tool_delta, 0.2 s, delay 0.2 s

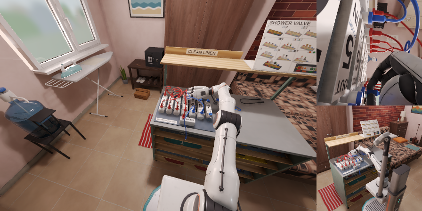R 245 594 751, -59 50 63, -78 -17 -60, 0, tips 18 53 154, 27 79 157, 9 63 89, -15 61 80, -31 59 72. Base. Head 14 43. Camera 1541, 0 69 73, 100 0 0

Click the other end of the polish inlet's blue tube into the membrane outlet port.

R500500500500500500508t507492501i498508500m499498516r501496511l501496511 B500500500
